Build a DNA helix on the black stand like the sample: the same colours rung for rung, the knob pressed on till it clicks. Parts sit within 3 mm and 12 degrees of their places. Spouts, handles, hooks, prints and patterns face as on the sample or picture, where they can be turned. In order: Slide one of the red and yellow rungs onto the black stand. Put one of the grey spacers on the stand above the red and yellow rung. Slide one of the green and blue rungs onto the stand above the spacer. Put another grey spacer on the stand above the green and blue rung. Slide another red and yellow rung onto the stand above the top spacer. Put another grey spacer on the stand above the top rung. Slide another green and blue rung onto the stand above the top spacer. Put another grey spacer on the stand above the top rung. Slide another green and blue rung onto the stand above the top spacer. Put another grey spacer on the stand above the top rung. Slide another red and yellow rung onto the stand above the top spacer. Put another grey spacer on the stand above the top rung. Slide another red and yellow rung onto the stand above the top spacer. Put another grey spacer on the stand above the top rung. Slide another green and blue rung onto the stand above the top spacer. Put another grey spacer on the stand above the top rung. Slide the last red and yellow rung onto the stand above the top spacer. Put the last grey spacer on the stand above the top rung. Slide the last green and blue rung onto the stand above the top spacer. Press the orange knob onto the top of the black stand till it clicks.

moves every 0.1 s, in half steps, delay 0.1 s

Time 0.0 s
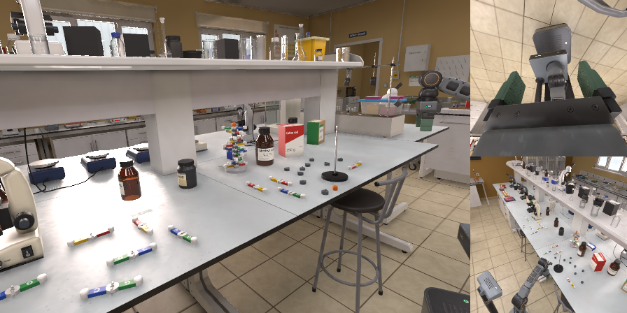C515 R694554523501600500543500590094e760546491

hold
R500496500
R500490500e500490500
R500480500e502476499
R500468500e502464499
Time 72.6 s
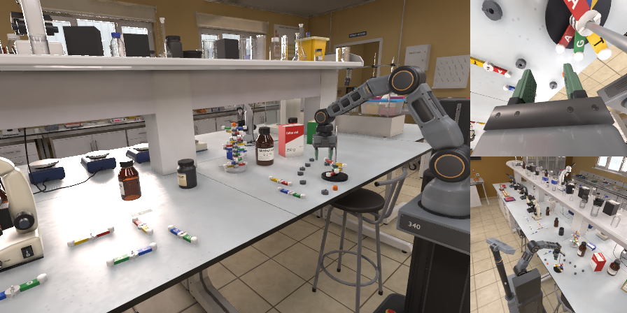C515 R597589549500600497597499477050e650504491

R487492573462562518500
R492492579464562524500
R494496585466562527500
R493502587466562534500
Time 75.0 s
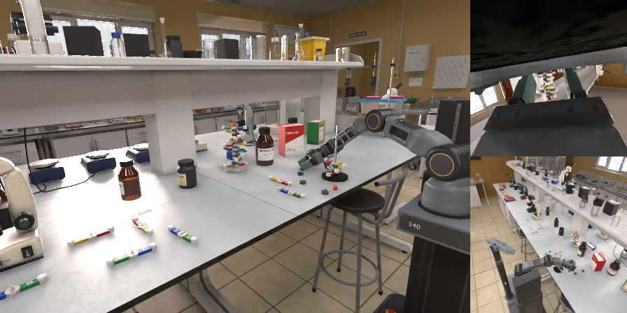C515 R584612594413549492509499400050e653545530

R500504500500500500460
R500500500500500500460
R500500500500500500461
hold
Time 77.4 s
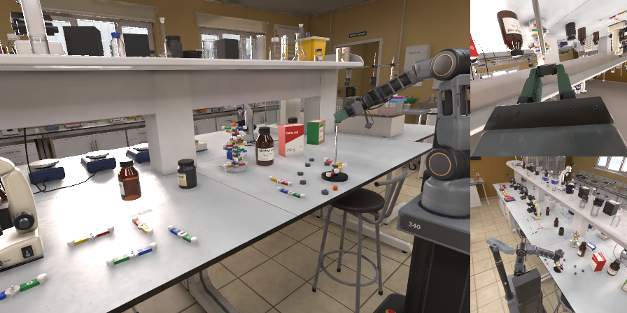C515 R614545559415550517479499402029e675494472

R500508500
hold
hold
hold
R498502501500498500500
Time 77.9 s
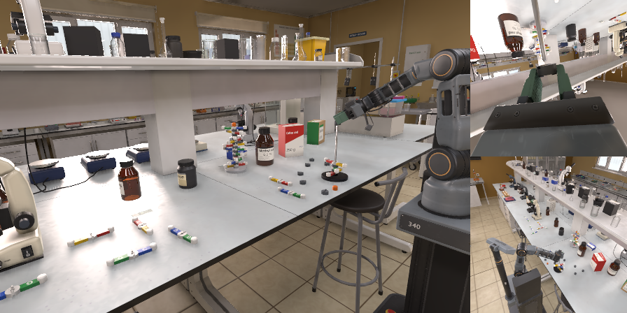C515 R614546559415550518479499402029e675494472

R498504501
R498508501
R500510500
R500512500
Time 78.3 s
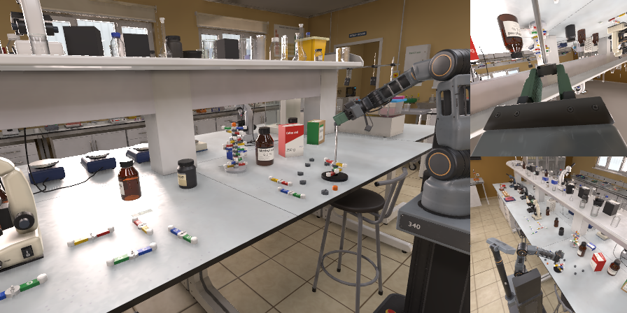C515 R614548559415550517480499402029e675494473

R500512500
R500510500
R500510500
R500510500
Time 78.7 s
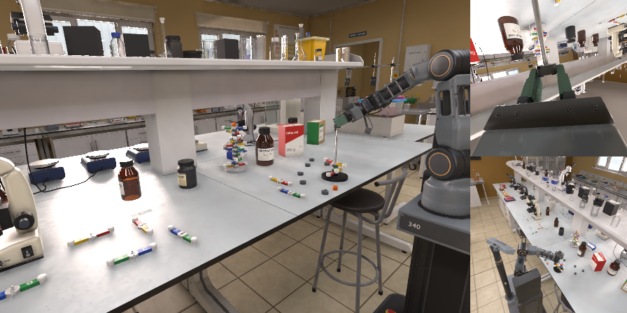C515 R614550559415550517480499402029e675494474

hold
hold
R500520500
R500546500
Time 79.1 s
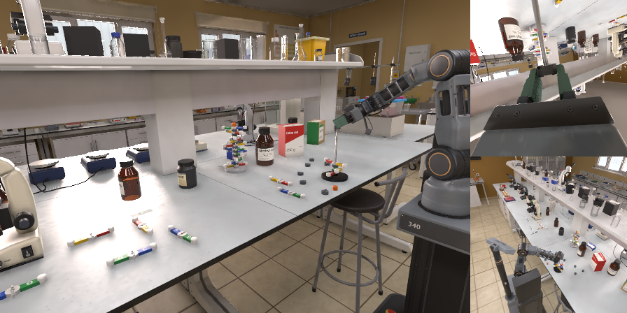C515 R614551559415550517480499402029e674494474

R500576500
R500594500
R500604500
R500604500
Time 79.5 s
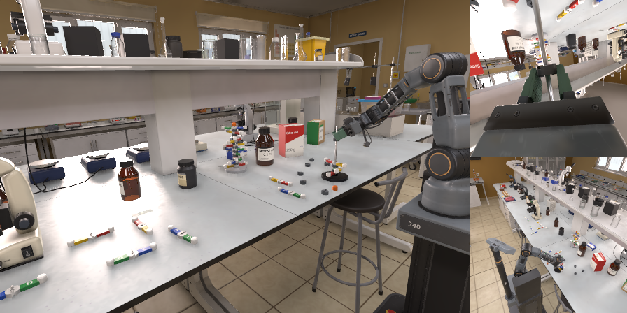C515 R614568559415549517480499402029e673496481

R500596500
R500584500
R499560498
R500540500
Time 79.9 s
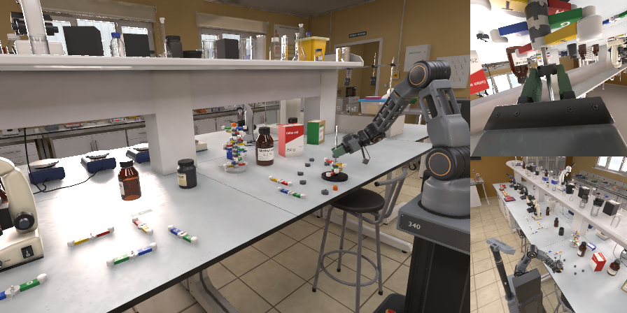C515 R614588559415549517479499402029e670500493

R500522500
R500510500500500500516
hold
hold
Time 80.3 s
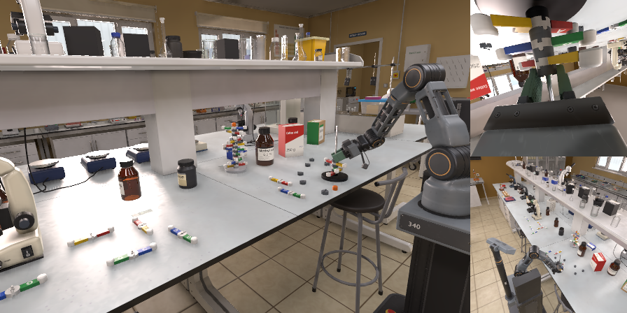C515 R614592559415549517479499402029e669503498

hold
hold
hold
hold
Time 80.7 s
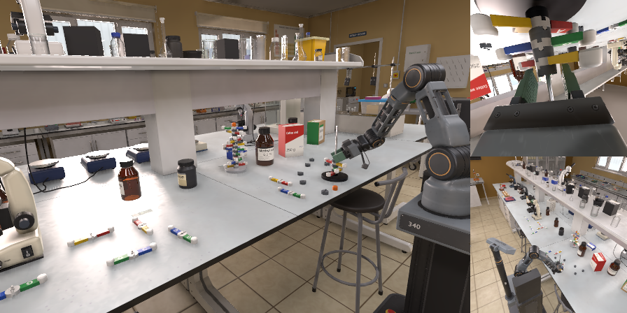C515 R614592559415549517479499402045e669503498

hold
R509490496499492498495
R518480492500482496500
R523476493501464493500
R519478494499446487500
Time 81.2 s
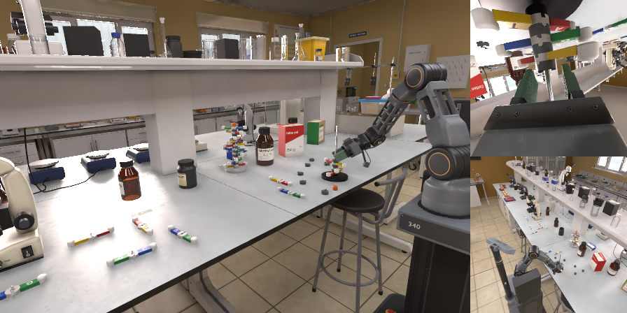C515 R616590558415550512486499401041e670502497

R517482499499432483500
R513484505503428481500
R507486512507426480500
R503488518509428481500
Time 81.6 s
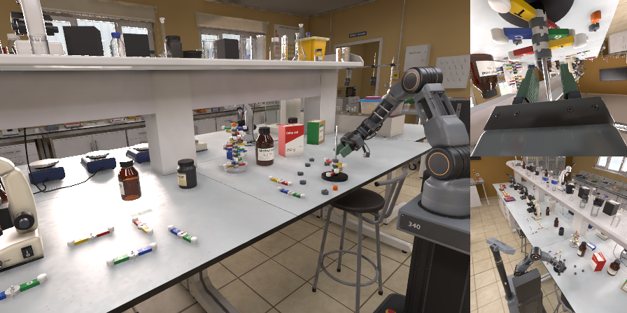C515 R620585558424560475531499405040e670506503

R501488523512428482500
R496486528515428483500
R490488528518428486500
R486490528519426488500
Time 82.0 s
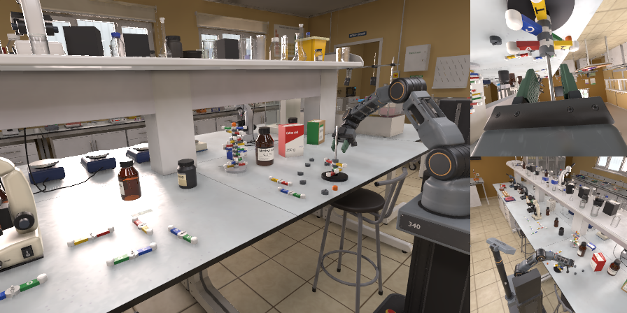C515 R620583563455572447575499434040e664515513

R479490522522426491500
R472492516523426493500
R464494507524424496500
R459498500524424501500
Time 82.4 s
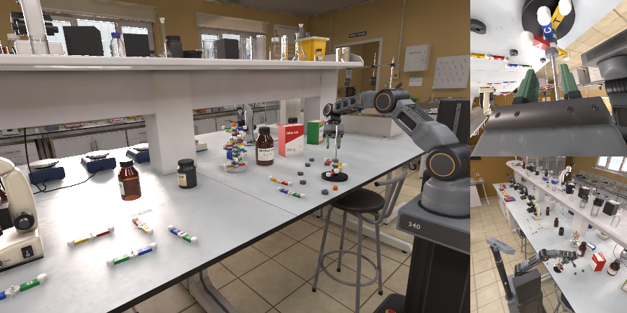C515 R616580568492583445599499483040e653525519

R452498490523422503500
R447500483522422506500
R444502476519422509500
R442504470518422512500
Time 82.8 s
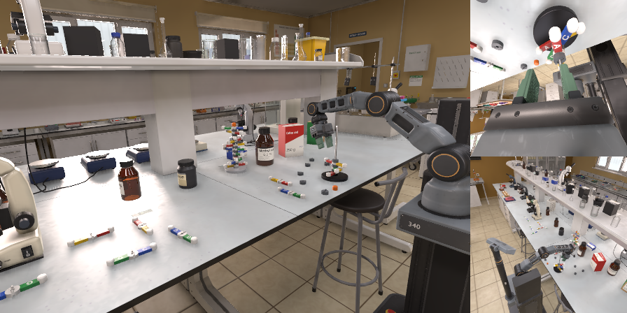C515 R606580566517591463592499539040e644525514

R440504466515424515500
R437506463513424516500
R436510462511422517500
R437510457508422518500
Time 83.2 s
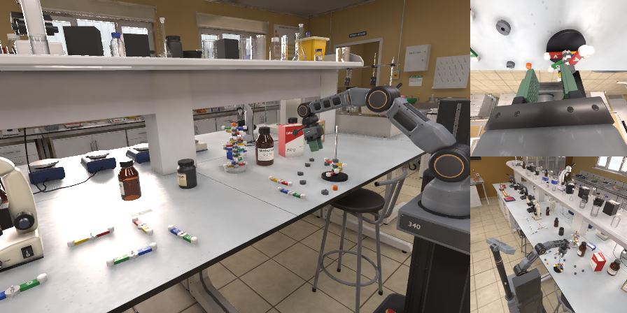C515 R594581559522596485556500583040e638520505

R438510456504422520500
R440512456502424521500
R442514455500424520500
R445514456497422519500
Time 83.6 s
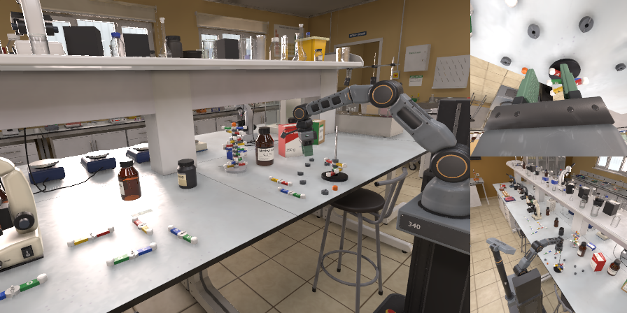C515 R580584550512599499501501600040e637515496

R449516456492422518500
R452516457492424518500
R457516459490426517500
R460518456486424514500
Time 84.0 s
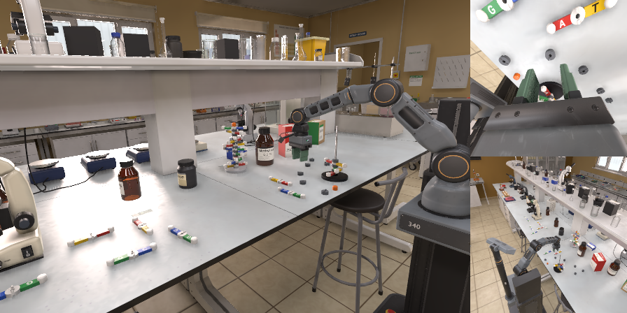C515 R569587540499600498447501584040e635514493

R465520458485424511500
R468522459485424511500
R470522460484424509500
R473522461483422505500
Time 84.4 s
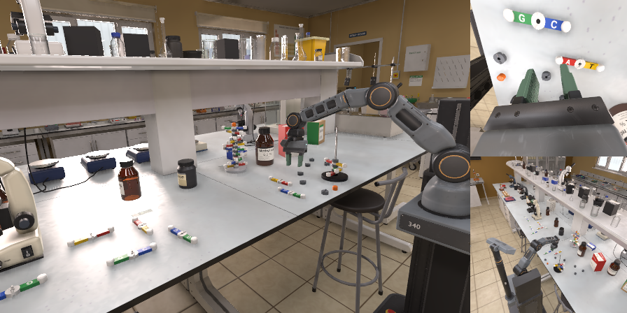C515 R561592531494599485409501542040e631517493

R476524462481420501500
R478526464480422500500
R481526465481424497500
R482528468483424496500
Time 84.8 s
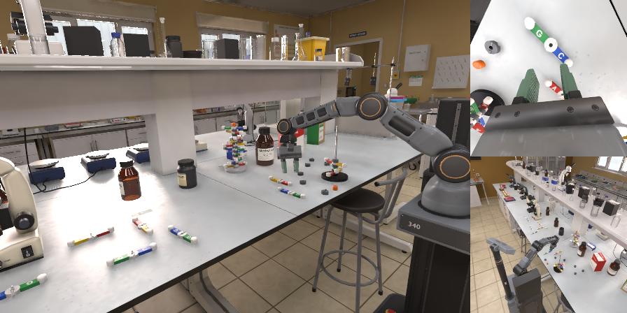C515 R556597523506595471401502485040e623527495

R487530475487432495500
R492530482489444494500
R495528489491460495500
R498526496497478497500
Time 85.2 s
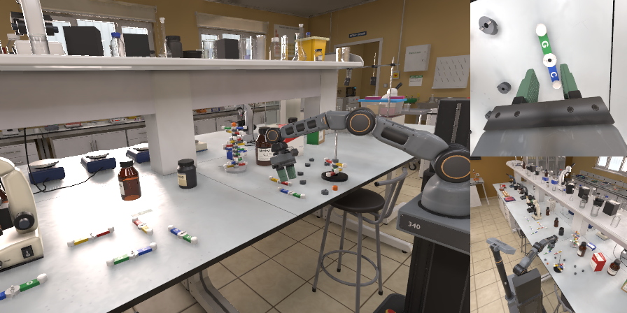C515 R553603518525591468420501439040e614541495

R502516499499492498500
R500504500500498500500
hold
R500500500
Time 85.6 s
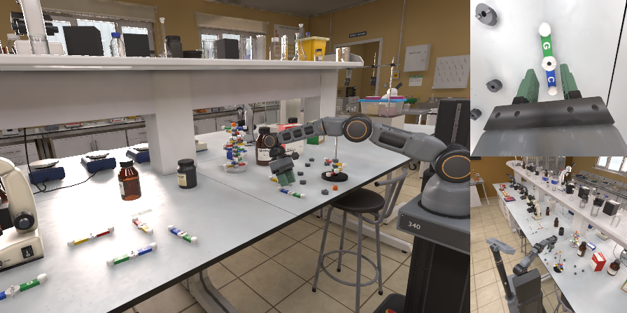C515 R553606517530590469427501431040e612545495

hold
R500502500
R495508504500502500500
R492514508500504500500
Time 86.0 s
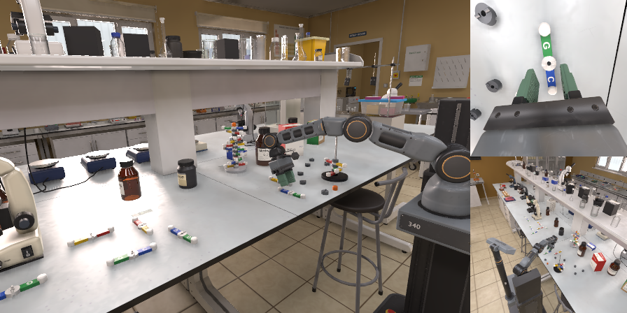C515 R553606517530590469427501432040e612545495

R493518509500506500500
R494518507
R495522504500502500500
R498526501
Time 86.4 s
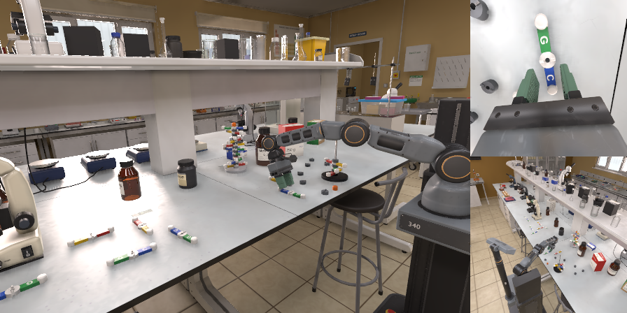C515 R552610519529590468425501434040e611550496

R500522500
R500516500500500500460
hold
hold
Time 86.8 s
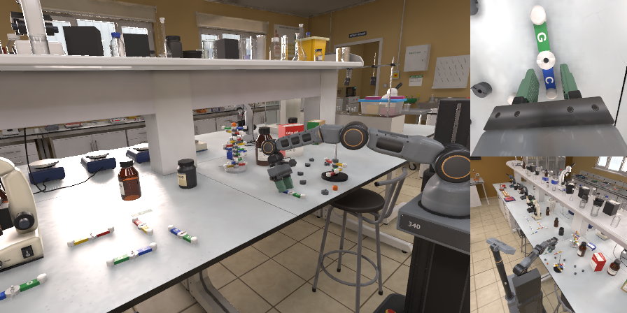C515 R551614519529590468425501434040e610553497

hold
hold
hold
R500498500500502500500
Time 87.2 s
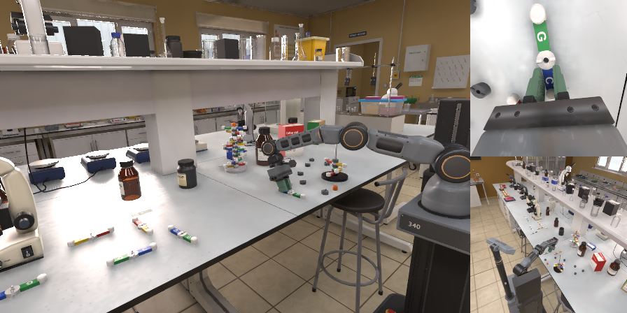C515 R551615519529590468425501434017e610553497

R500480500501506502500
R503458501501516502500
R511438506503538503500
R520428511505560502500
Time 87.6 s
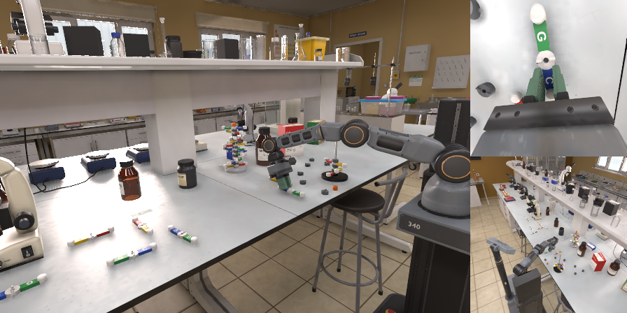C515 R551610519526591467421501438017e612549497

R530420520505574502500
R540422524504576500500
R546422528504576500500
R552422530506576500500
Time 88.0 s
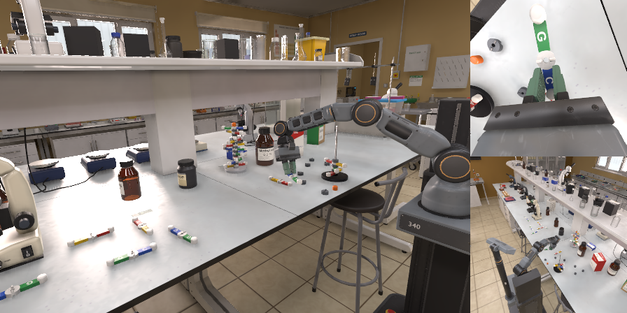C515 R557595523507592462401501484017e623528497

R557424533508576499500
R562426535507576497500
R567430535508576494500
R570434538510576492500
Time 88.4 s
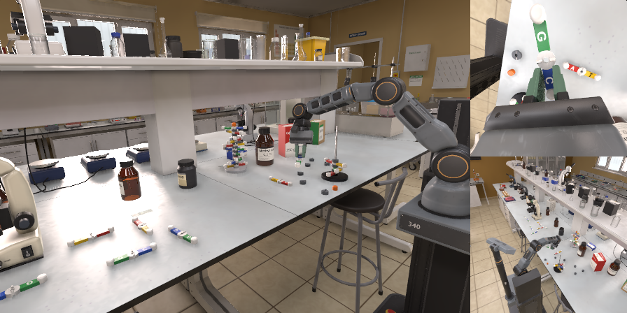C515 R569578530487594469408501540017e639511493

R576436537510574492500
R580438536508574492500
R583442537502574495500
R586442540499576498500
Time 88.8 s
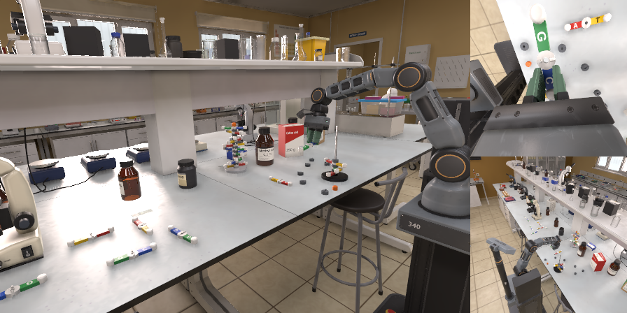C515 R585565537479597485443501582017e654501485

R591444542498574505500
R591446540498572510500
R591448540500572515500
R587454542503572518500
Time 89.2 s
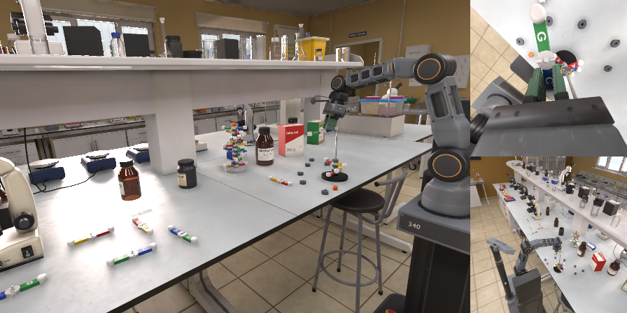C515 R604553546472596498495501600017e666496478

R574470536504564516500
R558488530505554513500
R534508518503536507500
R516520508502518504500
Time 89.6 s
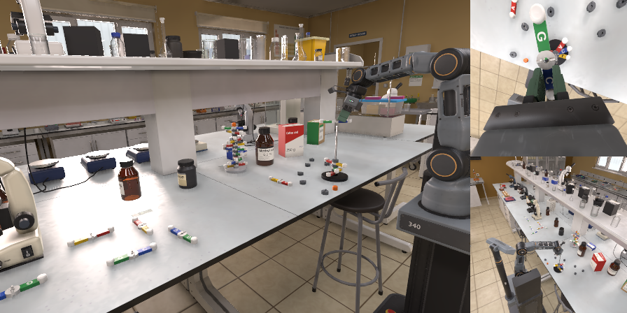C515 R621546554463592516542501591017e674493469

R503518503
hold
hold
hold
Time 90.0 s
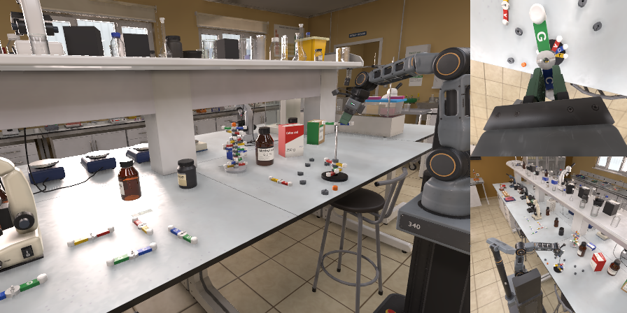C515 R623549555463591520549501587017e674493468

R500500500
R502502499
R502504499
R500508500
R500510500
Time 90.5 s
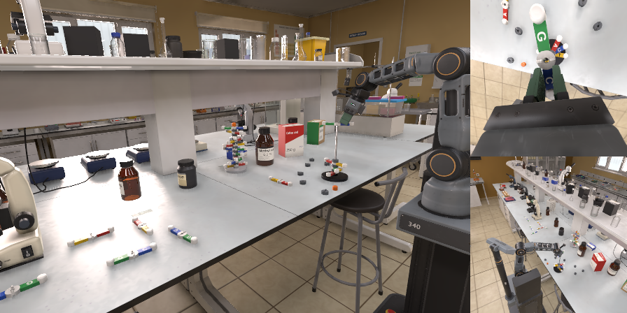C515 R623550555463591520549501587017e674493468

R500512500
R500512500
R502512499499502498500
R502508499
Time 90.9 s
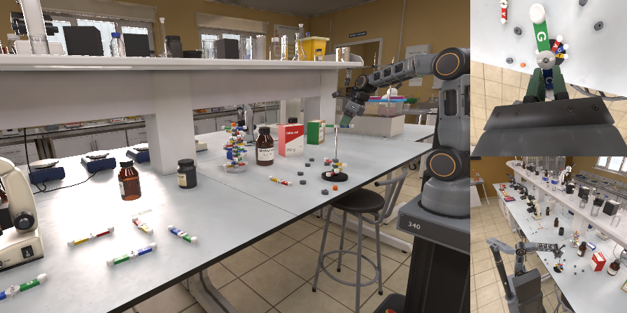C515 R623552555463591520549501587017e674493469

hold
hold
hold
R500520500
R500542500
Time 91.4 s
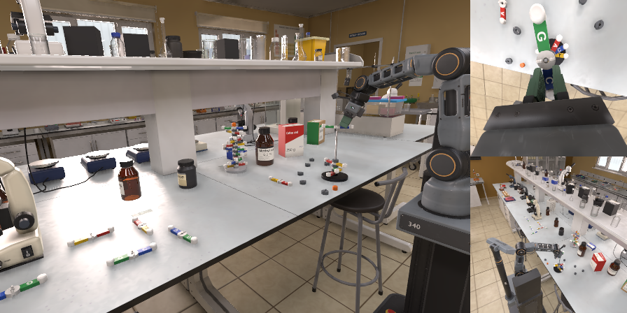C515 R623553555464591520550501587017e674493469

R500568500
R500586500
R500594500
R500594500
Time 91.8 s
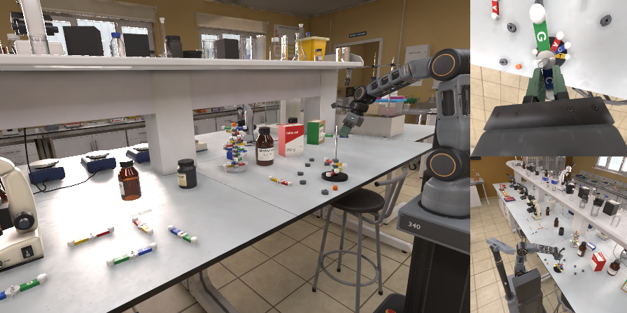C515 R623566555464591520550501587017e673494472

R499588498
R499576498
R502556499
R502536499
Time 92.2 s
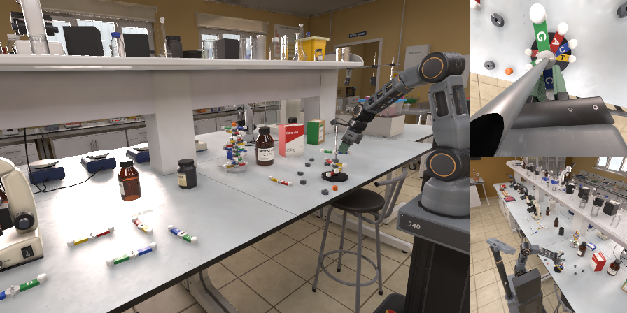C515 R622585555464591520550501587017e669496479

R500518500
R500510500500500500518
hold
hold
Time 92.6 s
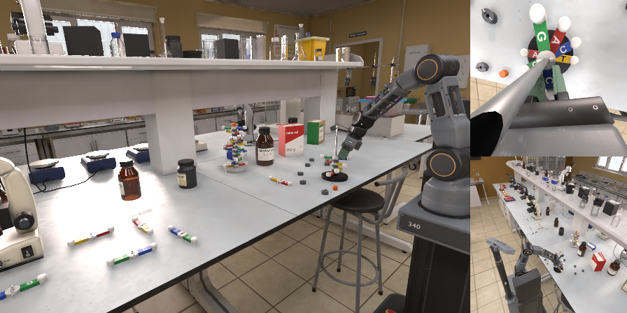C515 R622591555463591520550501587017e668496482

hold
hold
hold
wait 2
R512486493498502496515
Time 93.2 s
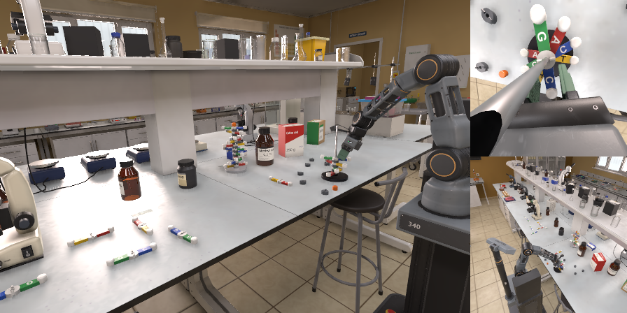C515 R622591555463591520550501587035e668496482

R527474491495508493500
R539470501489522485500
R546474522482538477500
R546484552476550473500
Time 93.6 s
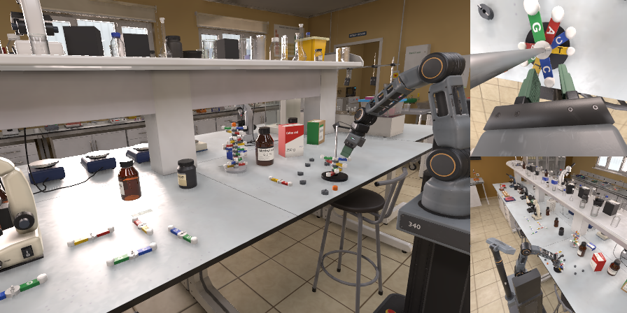C515 R627587555470594519556501583035e670495479

R545492577474560474500
R535502583474566478500
R523506577473572483500
R509510563474574489500
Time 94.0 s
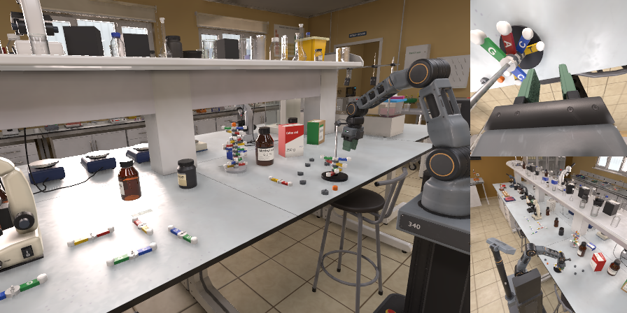C515 R637584569494600508586501552041e666500492

R498512553474574494500
R488514544472576496500
R481514538474576500500
R475514534474576504500
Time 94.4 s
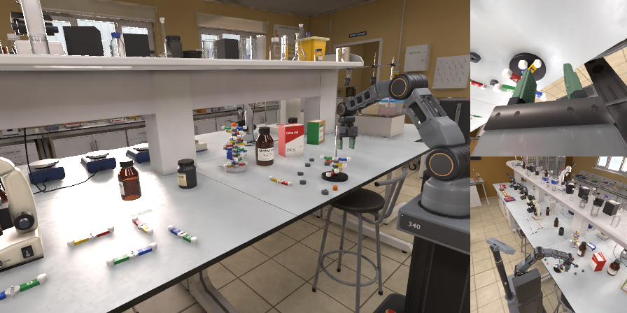C515 R637586581500599488600500499050e662512510

R473514535473576509500
R470516536475576513500
R468516537476576516500
R465514541481576521500
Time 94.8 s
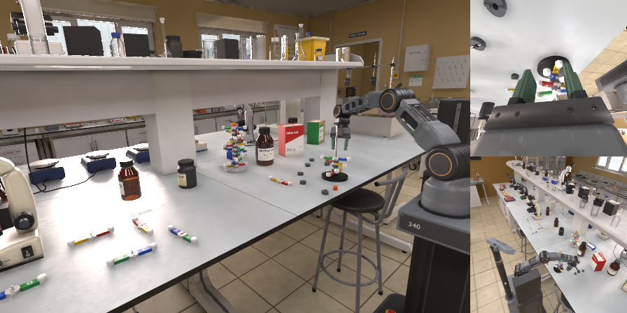C515 R631590588484595473584499446050e661525522

R464514548484576524500
R463514557486578528500
R462514564488576529500
R461514573492574532500
